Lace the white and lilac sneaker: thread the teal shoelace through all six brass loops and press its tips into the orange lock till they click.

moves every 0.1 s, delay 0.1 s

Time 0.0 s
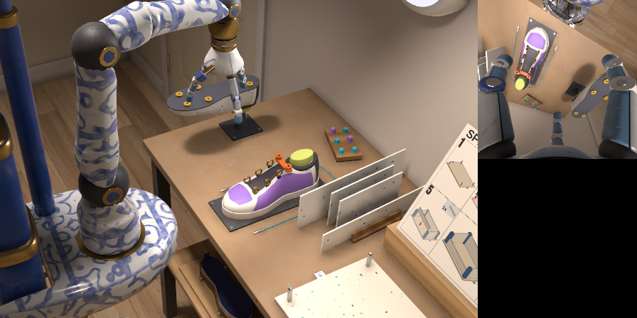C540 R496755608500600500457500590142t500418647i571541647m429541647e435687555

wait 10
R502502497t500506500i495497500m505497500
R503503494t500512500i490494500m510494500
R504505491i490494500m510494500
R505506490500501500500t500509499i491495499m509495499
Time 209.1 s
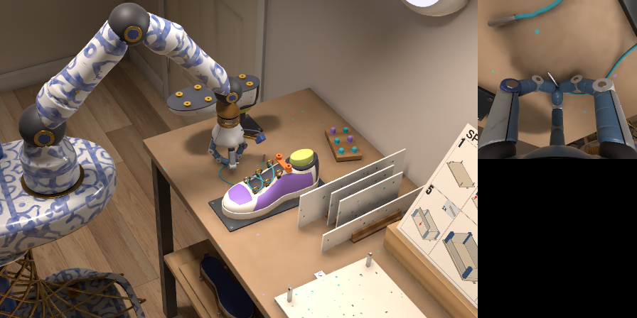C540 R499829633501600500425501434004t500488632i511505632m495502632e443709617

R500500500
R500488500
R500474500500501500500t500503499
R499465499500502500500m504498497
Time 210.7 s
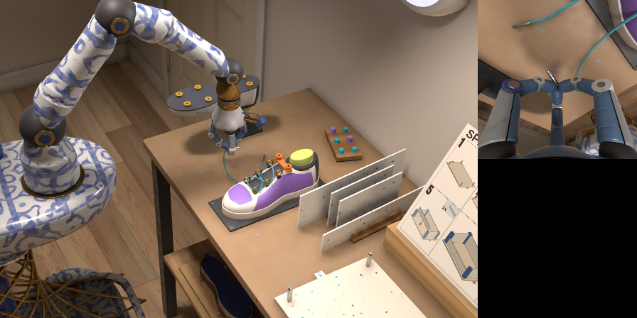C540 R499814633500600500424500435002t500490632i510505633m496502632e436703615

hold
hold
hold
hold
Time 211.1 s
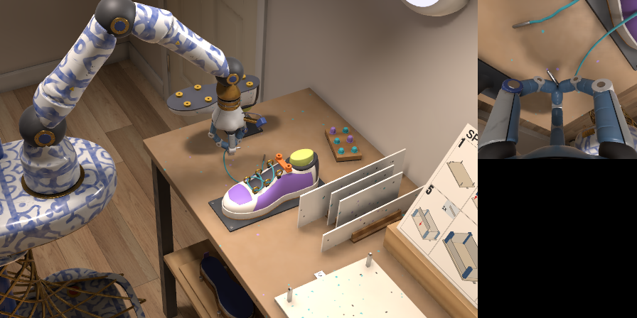C540 R499815633500600500424500435002t500490632i510505633m496502632e436703615

hold
hold
hold
R504484497500507500500
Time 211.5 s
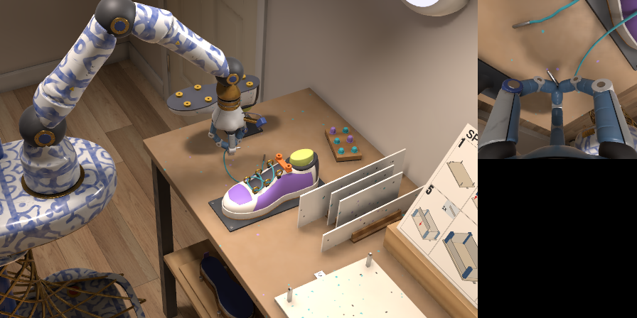C540 R499815633500600500424500435002t500490632i510505633m496502632e436703615

R508468493500515500500e490493495
R511458488501522499500e488491492
R515457482503525499500t500505497i492496495m506497495
R520463473507526498500t500506496i491495494m508496494
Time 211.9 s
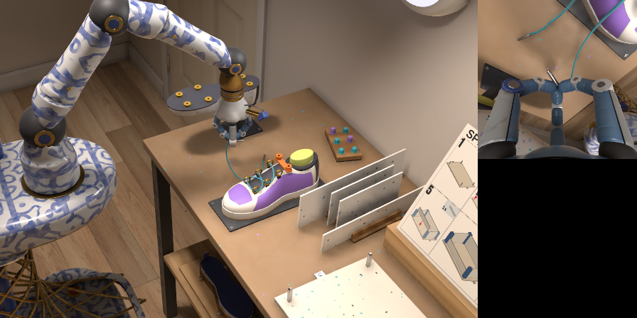C540 R502804630501600501413501451001t500490632i510505633m496502632e433701613

R524472464511526497500t500507496i490495493m509496493
R527485457515525496500t500507495i489494492m510495492
R528495454519524495500
R525504458522522495500t500508494i488493491m511494491
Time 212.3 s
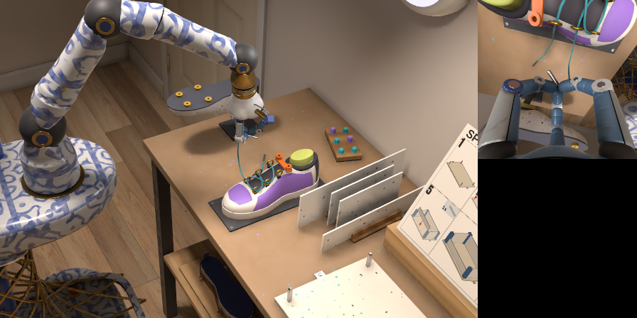C540 R512792617507599514401509487001t500490633i510505633m496502632e432700606

R521509466522520495500t500509494i487493491m511494490
R515514478520515495500
R510517488517511496500
R505516495511506497500
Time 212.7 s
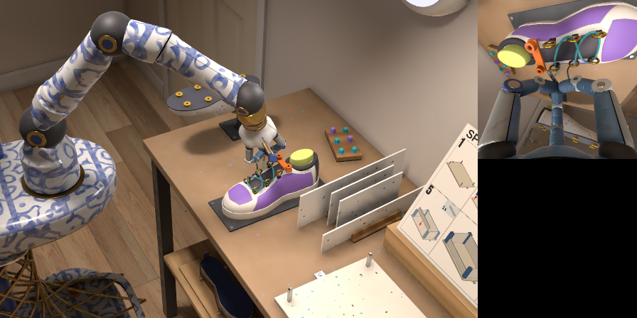C540 R522794604519590539403513518001t500490633i510505633m496502632e437703594

R503513499506503498500
R501507501
R500503500501501500500
hold
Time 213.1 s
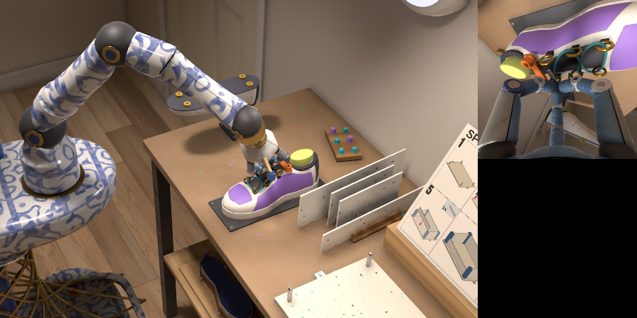C540 R524799603524585547404513526001t500490633i510505633m496502632e440706589

hold
hold
hold
hold
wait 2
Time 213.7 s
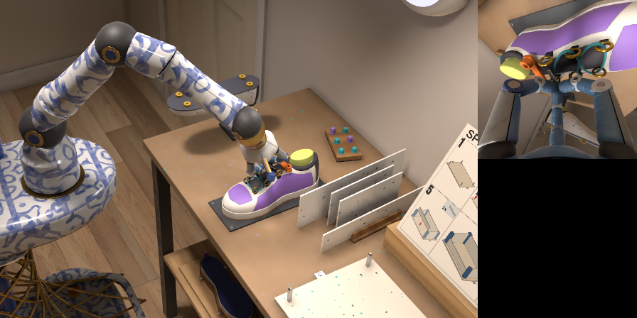C540 R524800603524585548404513526001t500490633i510505633m496502632e440706589

R502501500502502502500
R504502500504505504500
R506503499505507505500
R506502499504507504500
R504502499501505502500
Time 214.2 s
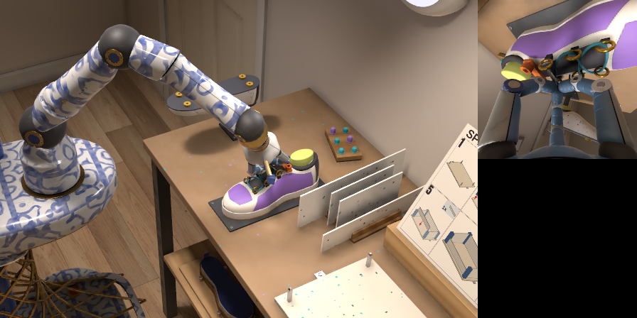C540 R526800603523584550406507532001t500490633i510505633m496502632e442708589

R502501499499503499500
R502501498497502496500
R502501497496502495500
R502501498497502494500
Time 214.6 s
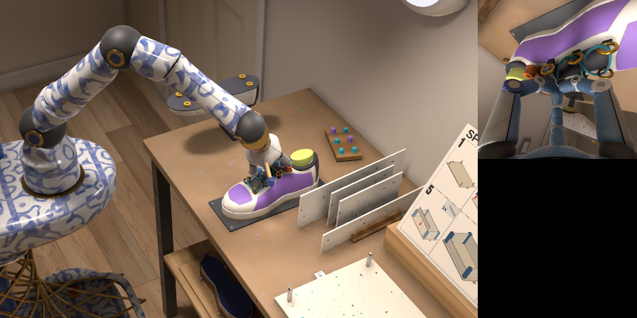C540 R527801603526584548408507538001t500490633i510505633m496502632e442708589

R502501498498502494500
R501500498499501496500
hold
hold
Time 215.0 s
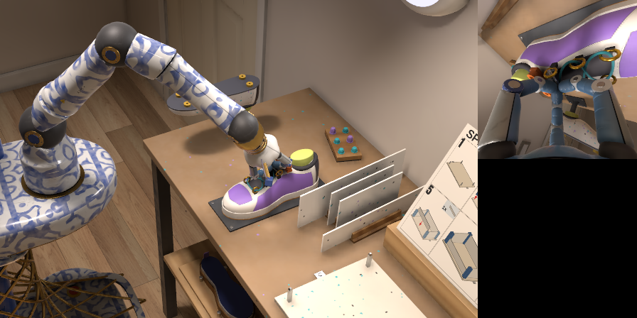C540 R528802602534583545409515539001t500490633i510505633m496502632e440706589

hold
hold
hold
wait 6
R500500500499500499500
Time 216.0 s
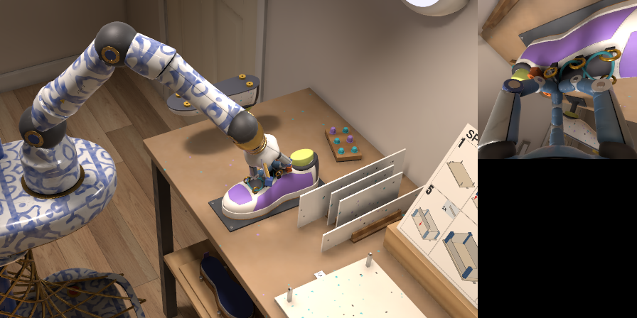C540 R528801602534583545409516539001t500490633i510505633m496502632e440706589

R502500499496502497500
R503500498492504495500
R504500498489506493500
R505500498487507491500
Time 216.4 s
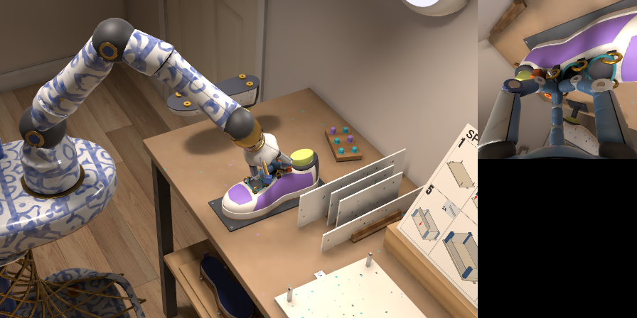C540 R529802601540584537412523541001t500490633i510505633m496502632e438704591

R505499498488507491500
R504499498490505493500
R503499498494503496500
Ri487492490m512494490
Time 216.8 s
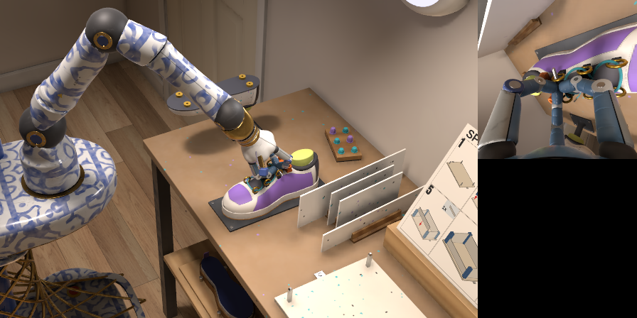C540 R531802600551583521419539543000t500491632i509506633m496502632e434701595

hold
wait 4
Rm511494490
Rt500505496i491494493m506497494
Rt500499498i498498497m498502498
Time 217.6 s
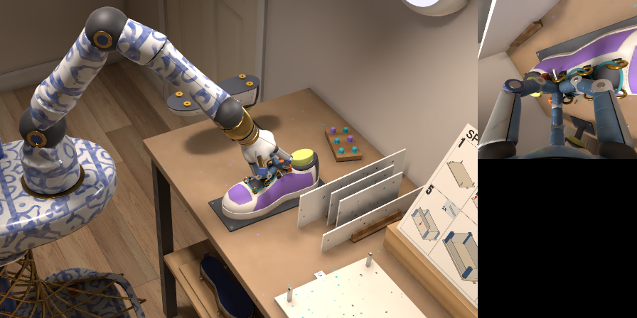C540 R531802600552583520419540543000t500491632i509506633m496502632e434701596

Rt500495500i502500499m492505500
Ri503500500m492505501
Ri503500500m492505501
Rm496502501
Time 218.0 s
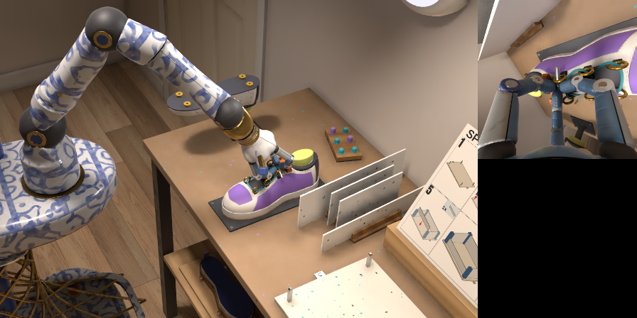C540 R532802599552583520419540543009t500487632i511506632m489506632e434701596

Rm499501500
R499499500
R498496500499499500500
R498492499498497501500
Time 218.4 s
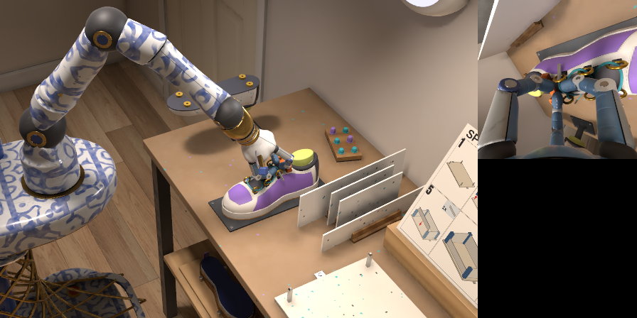C540 R531802599552583520419540543013t500486632i513507633m487507632e434701596

R498490499495493503500
R499489498492487504500
R500490497488480507500e505503503
R500491496486475509500
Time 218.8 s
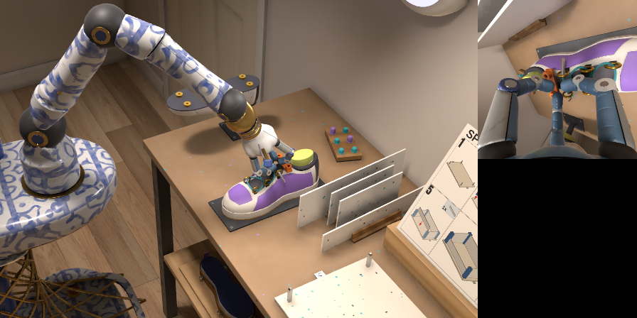C540 R530798599546587519413540528013t500486632i513507633m487507632e433700598

R501492496485471511500
R501492496486469511500
R501493495488469512500
R501493496491470511500
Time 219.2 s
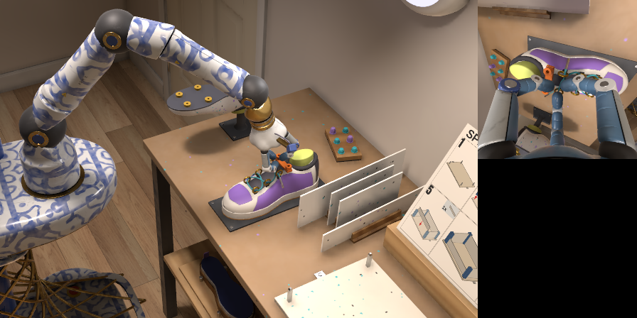C540 R530794597525596515406528481013t500486632i513507633m487507632e438704599

R501494497493474510500
R501496497496480508500
R501498499498489504500
hold
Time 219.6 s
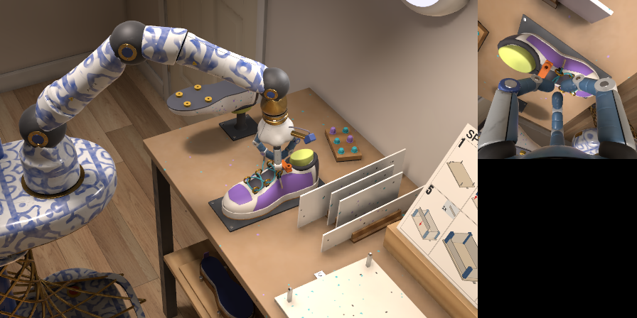C540 R530792595508599512415513448013t500486632i513507633m487507632e446710598

hold
R500500500500500500500
hold
hold
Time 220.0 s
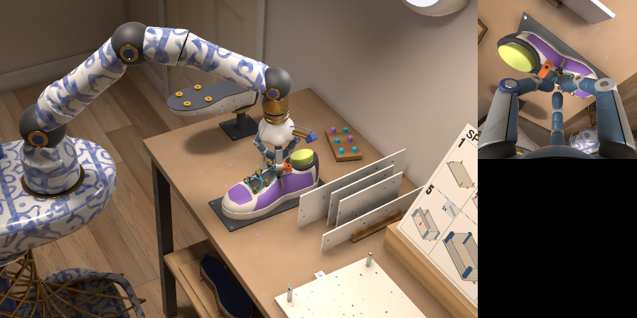C540 R530792595508599512416513447013t500486632i513507633m487507632e447711598

hold
hold
hold
hold
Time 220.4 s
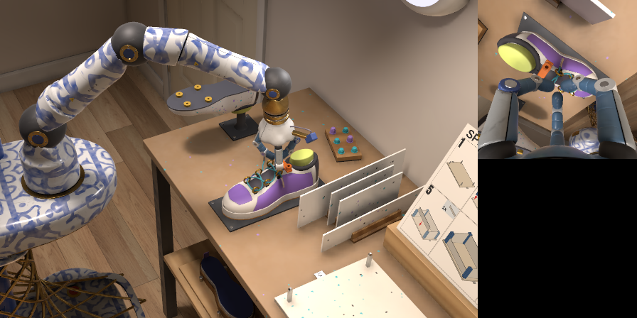C540 R530792595508599512416513447013t500486632i513507633m487507632e447711598

R500501499502490500500t500499500
R501501497504478500500
R502502495506468498500
R502502495507462497500
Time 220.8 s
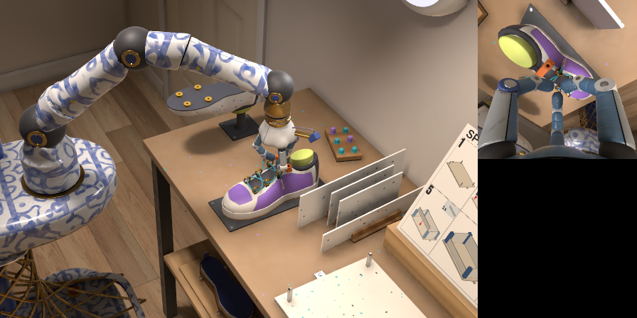C540 R530793595505598517429515431013t500485632i513507633m487507632e448713596

R502503495508459495500
R503504495510458494500
R502504494511457492500
R502503494512457491500
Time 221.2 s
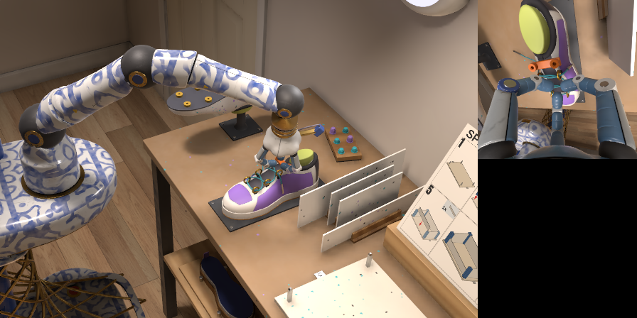C540 R531794593498595530480529406013t500485632i513507633m487507632e452719587

R502503494513458489500
R503504495514459487500
R502504495514459486500
R502505495514461485500
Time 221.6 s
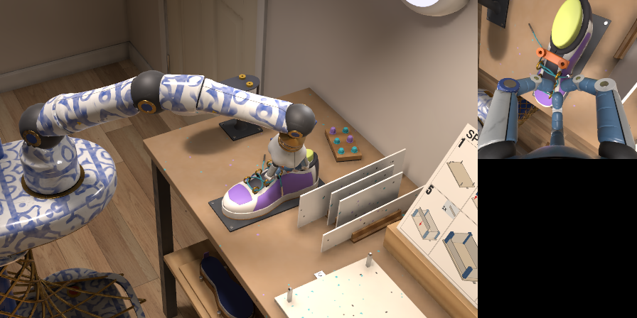C540 R532795591490589544542544421013t500485632i513507633m487507632e457730579

R502508496513467486500
R501512496512473488500
R501517498508481491500
R501521500505489494500
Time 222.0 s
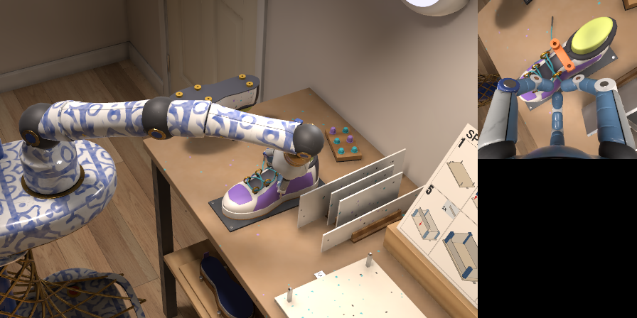C540 R533799590484582554579544457013t500485632i513507633m487507632e463744574

R500521503503495497500
R500520504
R501516504
R501512505
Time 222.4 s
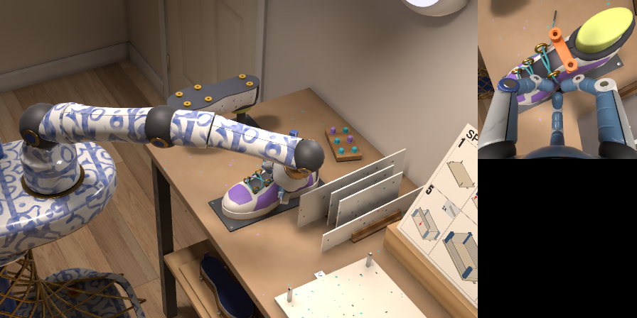C540 R533807591483581556583542464013t500485632i513507633m487507632e464749573

R501508505
R500505504
R500503503t500500501
hold
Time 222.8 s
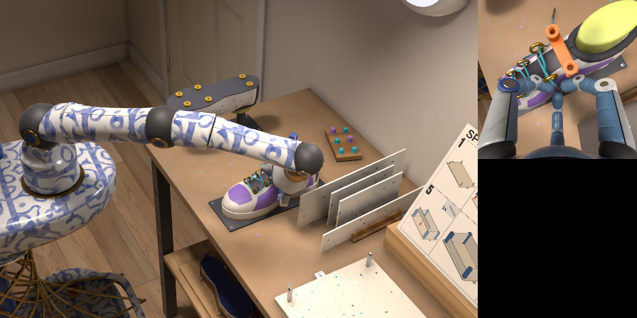C540 R533810592483581557583542464013t500486631i513507633m487507632e464749573

hold
Rt500499503
hold
hold
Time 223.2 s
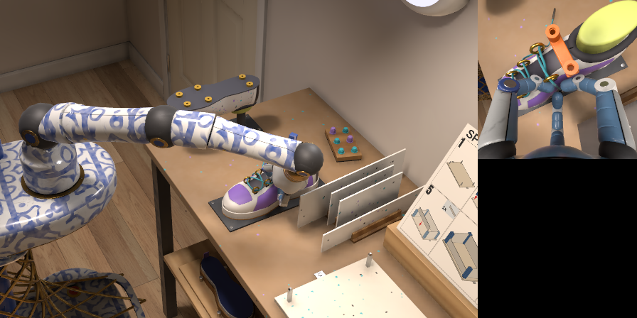C540 R533810592484581557583542464013t500486631i513507633m487507632e464749573

Rt500500502i498499500m502499500
Rt500503502i496497500m504498500
hold
Rt500503502i495497500m504497500
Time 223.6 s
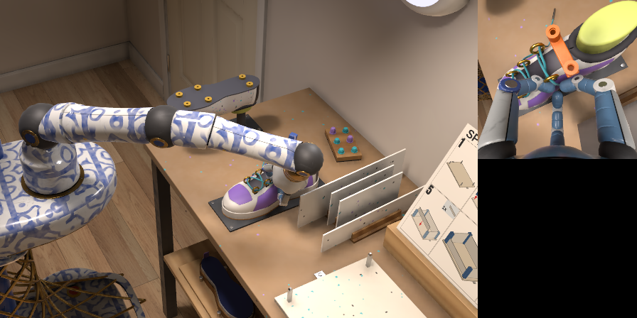C540 R533810592484581557583542464008t500488631i510506633m489506633e464749573

Rt500503502i495498500m504497500
Ri495498500m504497500
Rt500503501i495497499m504498500
Rt500503501i494497499m505497500
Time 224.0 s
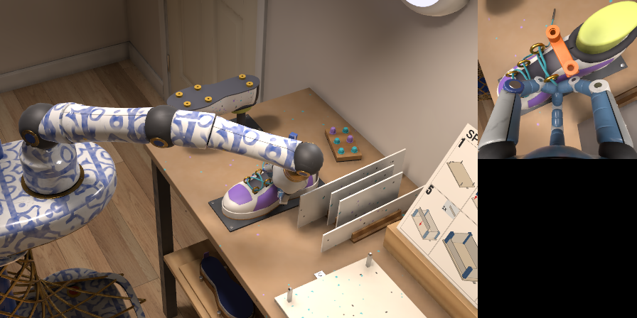C540 R533810592484581557583542464001t500491632i507504634m493504633e464749573

Rt500504501i498499499m505497499
Rm506497498
Rt500503500m506497498
Rt500503498i492495494m507496494
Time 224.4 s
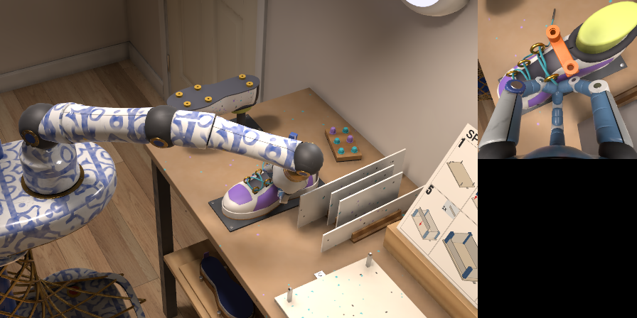C540 R533809592484581557583542464000t500493633i507505635m494504635e464749573

Rt500506495i488492490m511493490
Rt500509494i485490487m514491487
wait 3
R501500500496500498500
R500496498492501497500
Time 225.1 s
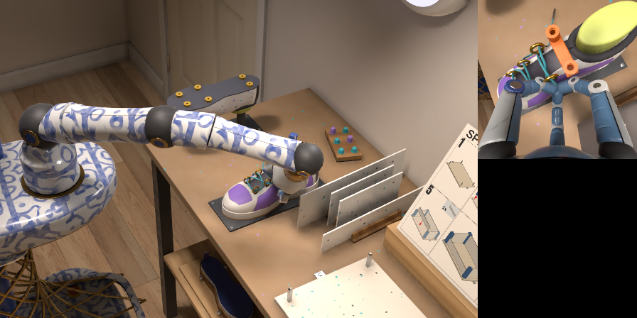C540 R533810592484581556583542464000t500492632i507504634m496502633e464749573

R499491496489501495500e488467501
R499487494488501494500t500509494e486466502
R499487493489501494500
R500490495490501495500t500506496i489493491m509495492
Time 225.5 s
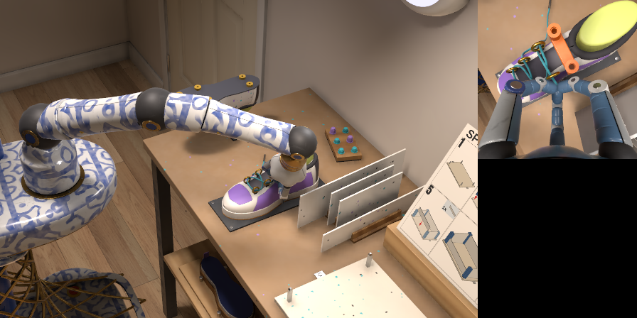C540 R533806590491589544586530458000t500492632i507504634m496502633e460738574

R500494497i490494492m508495493
Rt500504498i492495494m506496495
hold
hold
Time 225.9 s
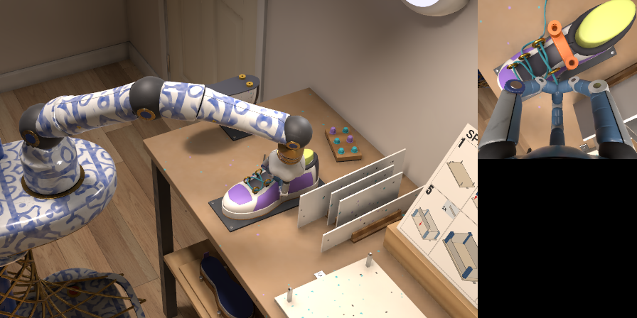C540 R533805589494592538586524455000t500492633i507504634m495502634e457731575

Rt500505497
hold
hold
hold
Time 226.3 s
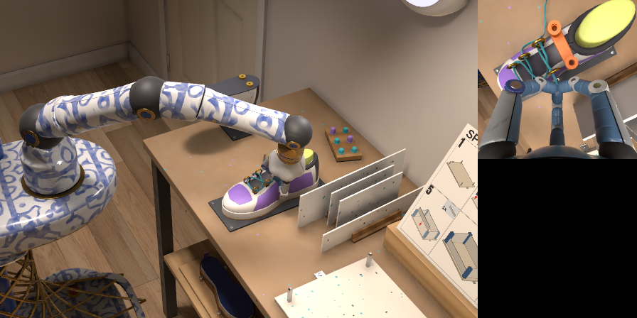C540 R533805589494592538586524455000t500492633i507504635m495502634e457731575

hold
hold
hold
hold
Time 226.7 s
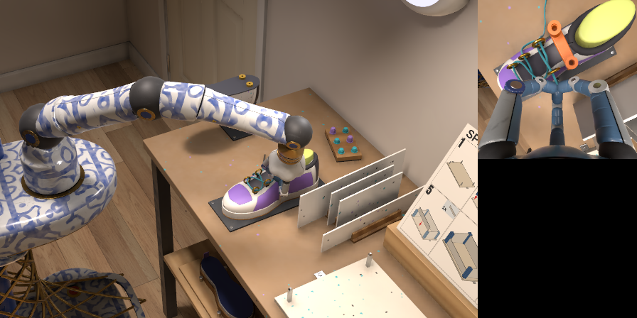C540 R533805589494592538586524455000t500492633i507504635m495502634e457731575

hold
hold
hold
hold
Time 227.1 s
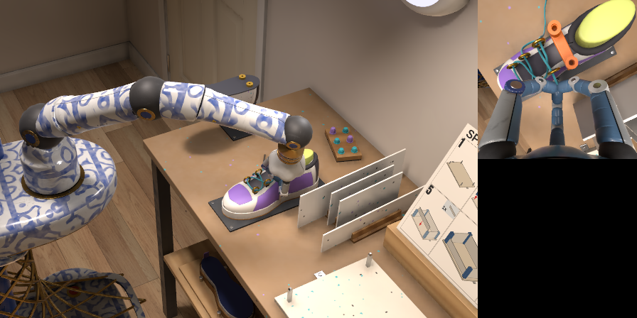C540 R533805589494592538586524455000t500492633i507504635m495502634e457731575

hold
hold
hold
hold
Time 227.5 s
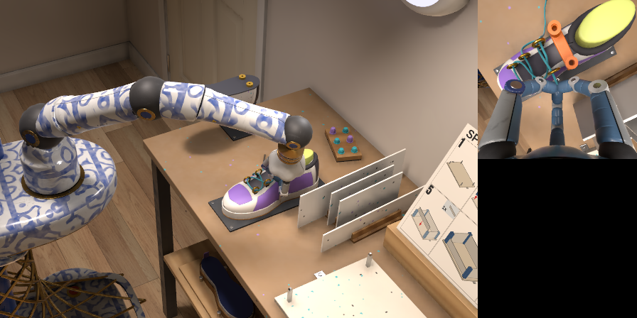C540 R533805589494592538586524455000t500492633i507504635m495502634e457731575

hold
hold
R497494497493501501500
R493488495487501502500
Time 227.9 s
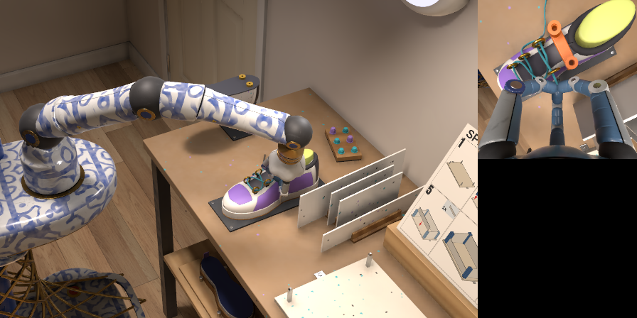C540 R533805589494593537586524455000t500492633i507504635m495502634e457731575

R490482494481501503500i491494493m508496494
R488480492478502503500t500506496i489494492m509495493
R488480491475503503500i488493491m510494492
R489481490473503503500t500508495i487492490m511494491
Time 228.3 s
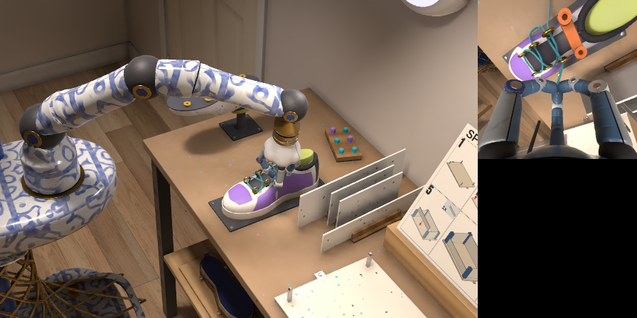C540 R529798585492599511584512448000t500492633i507504634m495502634e454723583

R492484489473503504500t500509494i486492488m512493489
R494486488474503503500t500509493i485491487m513493488
R496489485476502502500
R497490484480501502500
